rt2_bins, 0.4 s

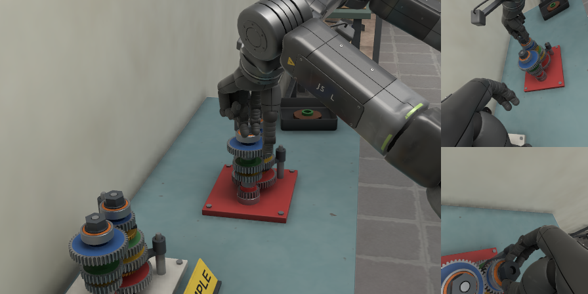R 522 4 1008, 0 0 -100, 73 -68 0, 23, tips 14 27 124, 24 64 126, 6 65 125, -10 43 56, -22 42 51. L 463 305 1079, -1 0 -100, -49 87 0, 60, tips 15 -9 124, 24 -84 126, 6 -85 126, -10 -40 66, -22 -39 60. Base. Camera 326 1105 1435, 22 -88 -42, -97 -23 -2

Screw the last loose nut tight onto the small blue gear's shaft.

0 142 127 129 127 128 146 176 128 124 128 127 132 128 128 132 128 128 128 128 128 128 128 128 128 128 128 128 128 94 128 128 128 128 128 128 128 128 128 128 128 128 128 128 128 128 128 128
